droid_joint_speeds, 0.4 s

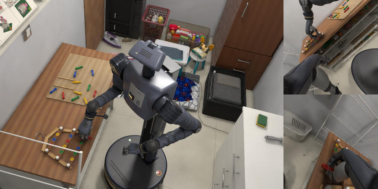R joints -14 13 -14 128 14 -74 -8, 377 -130 52, 1 0 -100, 88 48 0, 11, tips 13 32 124, 21 56 124, 4 58 125, -11 50 118, -21 39 60. L joints -45 10 -2 140 35 -71 -55, 199 137 35, 0 0 -100, -50 86 0, 96, tips 15 12 123, 21 -106 124, 4 -106 125, -13 -107 122, -28 -104 102. Torso joints 732. Base. Camera 870 747 1622, -49 -46 -74, -77 63 11

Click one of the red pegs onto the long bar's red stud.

[-0.05, 0.01, -0.01, -0.17, 0.00, 0.20, -0.04, 1.00, 0.008, -0.003, 0.004, 0.000, 0.000, 0.000, 0.000, 0.000, 0.000, 0.000, 0.000, 0.000, 0.000, 0.000, 0.000, 0.02, -0.01, -0.01, 0.00, -0.02, -0.01, 0.01, 0.00, 0.000, 0.000, 0.000, 0.000, 0.000, 0.000, 0.000, 0.000, 0.000, 0.000, 0.000, 0.000, 0.000, 0.000, 0.000, 0.000, 0.000, 0.000, 0.000]
